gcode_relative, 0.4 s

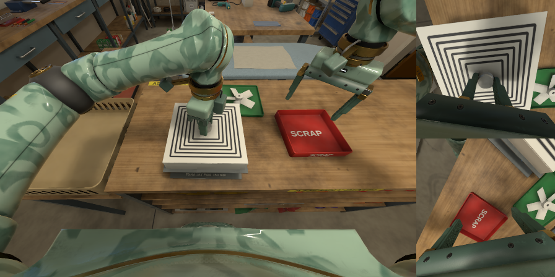R 439 -278 186, -1 0 -100, 65 76 0, 110. L 408 6 132, 0 0 -100, 94 -34 0, 33. Base. Camera 159 0 447, 55 0 -84, 0 -100 0

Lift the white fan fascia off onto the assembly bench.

T2 G91 G1 X-0.1 Y0.1 Z19.0 A0.0 B0.0 C0.0 S23.0
